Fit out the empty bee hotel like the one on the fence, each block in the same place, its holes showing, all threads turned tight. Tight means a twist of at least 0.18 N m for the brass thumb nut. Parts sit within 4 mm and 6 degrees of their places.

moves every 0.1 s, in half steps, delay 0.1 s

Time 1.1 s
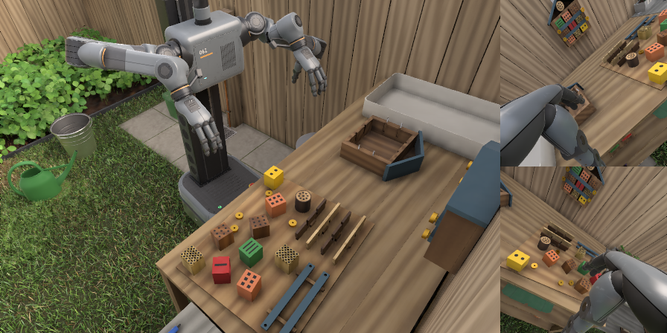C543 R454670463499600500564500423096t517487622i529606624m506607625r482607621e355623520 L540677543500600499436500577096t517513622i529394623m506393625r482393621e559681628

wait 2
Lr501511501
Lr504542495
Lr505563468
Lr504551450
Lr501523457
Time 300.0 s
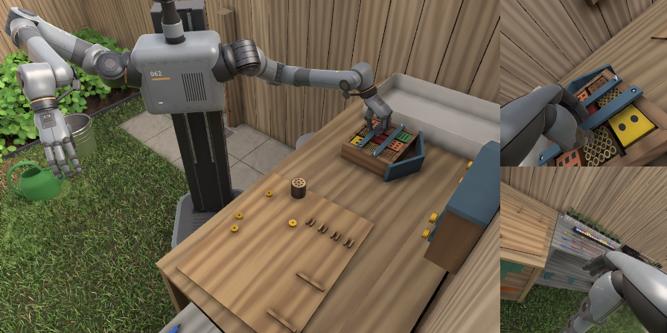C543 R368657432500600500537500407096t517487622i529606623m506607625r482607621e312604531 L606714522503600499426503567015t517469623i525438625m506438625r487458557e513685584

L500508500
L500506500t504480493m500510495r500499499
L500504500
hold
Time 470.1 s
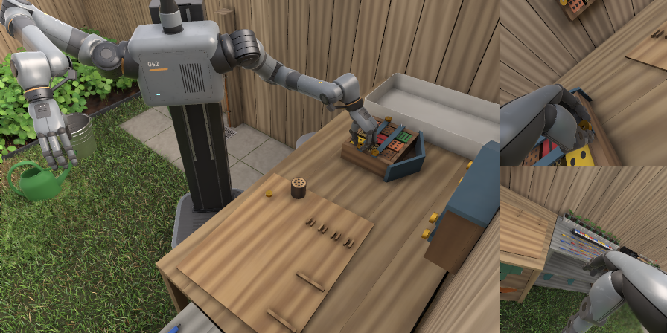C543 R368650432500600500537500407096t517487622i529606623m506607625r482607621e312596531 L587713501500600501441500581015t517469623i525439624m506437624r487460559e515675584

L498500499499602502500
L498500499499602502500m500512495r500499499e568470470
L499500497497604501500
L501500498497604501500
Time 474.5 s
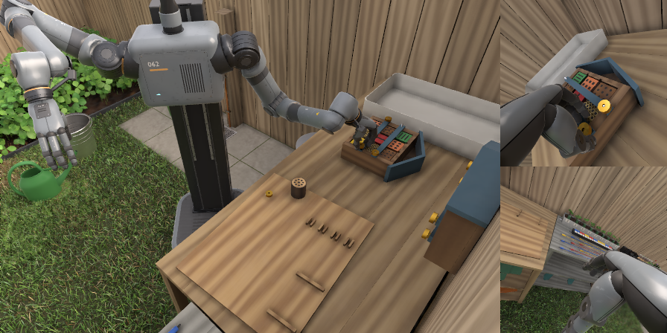C543 R368650431500600500537500407096t517487622i529606623m506607625r482607621e312596531 L589713500500600500414500450033t517478623i526429624m506428625r487460566e512699550

L493502505i500504500m500505500
Lt499497500i500504500m500506500
L500500500500502500500t499497500i500504500m500505500
Lt500497500i500504500m500506499
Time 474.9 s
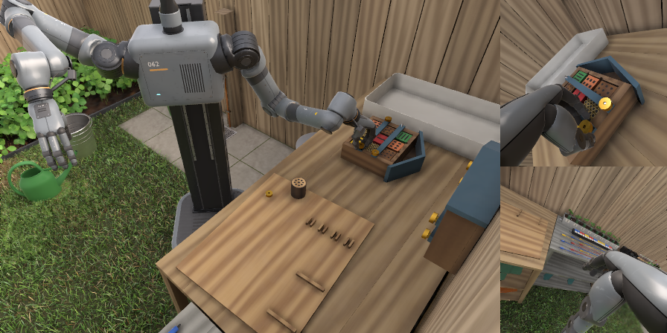C543 R368650432500600500537500407096t517487622i529606623m506607625r482607621e312596531 L587713501500600500414500450023t517474623i525434624m506435625r487460566e511699551

L500500500500506500500t500496500i500504500m500500499
L498500499500516500500t500499500i500500499m500502499
L497502496500540500500t501490498i500504499m500506498r500500499e495488545
L497502496499572502500t502483495i499508498m500510497r500500497
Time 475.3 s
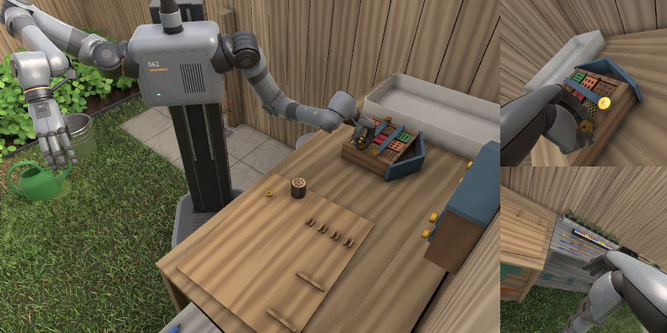C543 R368650431500600500537500407096t517487622i529606623m506607625r482607621e312596531 L588713501500600500409500459020t517472624i525436624m506436625r487460566e510698556

L496500498499594502500t502483495i499508498m500511496
L496502498498604499500t502482494i499508497m500512495r500500497e488450595
L497502496498604499500t502480493i499510497m500513495r500500497
L496502495497604501500t502477491i499510496m500514494r500500497
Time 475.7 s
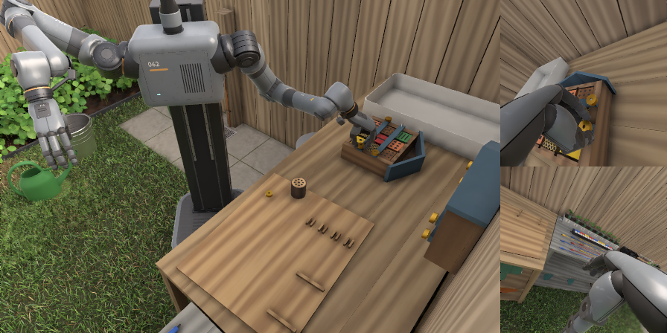C543 R368650432500600500537500407096t517487622i529606623m506607625r482607621e312596531 L588713501500600501404500527016t517470623i525438624m506437625r487460563e508688575

L495502497497602501500t502477492r500500497
L495502497497602501500r500500497
R498502499 L495502497499602502500i499509497
L495502497499604502500e560446502
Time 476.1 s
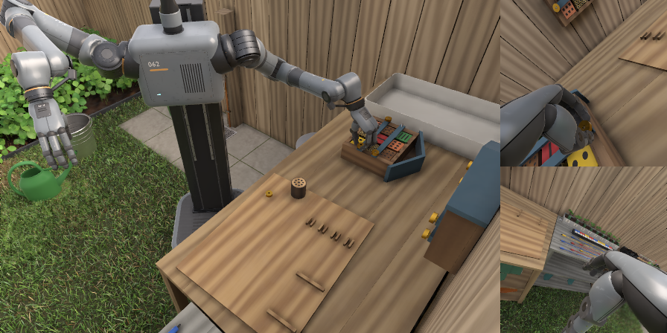C543 R368650432500600500537500407096t517487622i529606623m506607625r482607621e312596531 L588713501501600501449500586016t516470623i525439623m506437624r487460559e517673586

L496502498497604501500r500499499
L496500498496602503500
L496500498499604502500
L498500499499604502500t503476491r500499499
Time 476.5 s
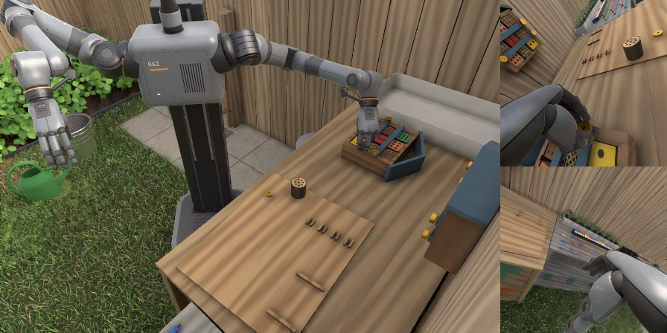C543 R368650432500600500537500407096t517487622i529606623m506607625r482607621e312595532 L588713501501600500522500598016t516471623i525439624m506438624r487459558e531666579

R500500496 L499498502499604502500
L499498502500604500500
L500498500502604501500e560454432
L500498500502602501500e564422434
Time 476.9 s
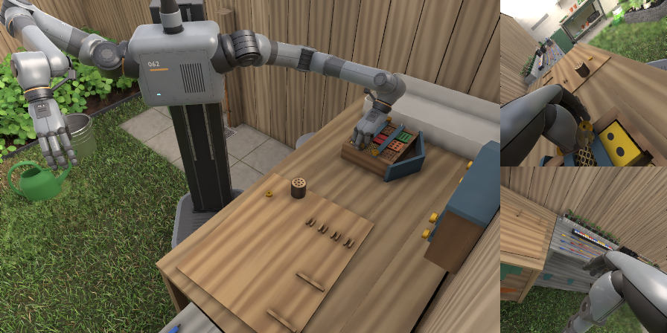C543 R368650431500600500537500407096t517487622i529606623m506607625r482607621e312596531 L588714501501600499584500554016t517470623i525439624m506438624r487458557e545659565

R499500502 L499498502502580501500e546426452
L499498502502540501500
Lt500480493i499508497m500510495r500499499
Lt500478492i499509497m500511495
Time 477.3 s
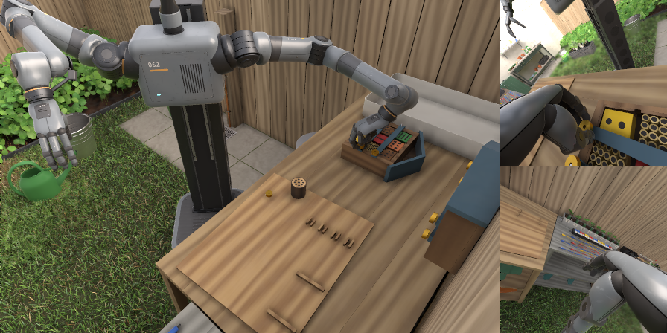C543 R368650431500600500537500407096t517487622i529606623m506607625r482607621e312596531 L588713501500600500599500511016t518470623i525438624m506438624r487458557e551650558

Lt500480493i499508497
Lt501490497i500504499m500506498
L497496501500498500500t501500500i500500501m500501500r500501501
L497496501500492500500t501501500i500499500m500499500
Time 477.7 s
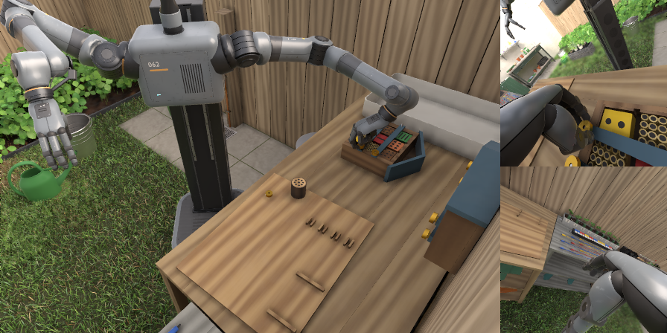C543 R368650432500600500537500407096t517487622i529606623m506607625r482607621e312596531 L588713501500600500599500511017t517471623i525438624m506437625r486457556e551650558

L497498501500484500500t500501500i500498500m500499500
L497498501500462500500t500501499i500498499m500498499
L498500499500428500500t501501500i500497500m500497500e476506551
L498500499500404500500t500505500i501494500m500493500r500501503
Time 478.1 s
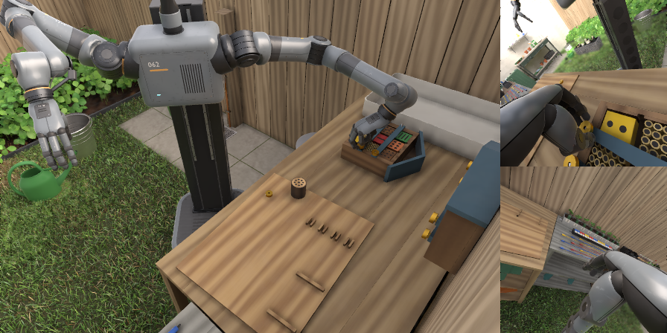C543 R368650431500600500537500407096t517487622i529606623m506607625r482607621e312596531 L588713501500600500594500533022t517475623i525436624m506436624r487458557e548651564

L498500499500398500500t500505500r500501505e444532577
L496500498500396500500t500503501i500495501r500501505e431554572
L498500495500396500500m500498500r500501506e421568560
R498500499 L501500494500398500500t500499500r500500505e419568548
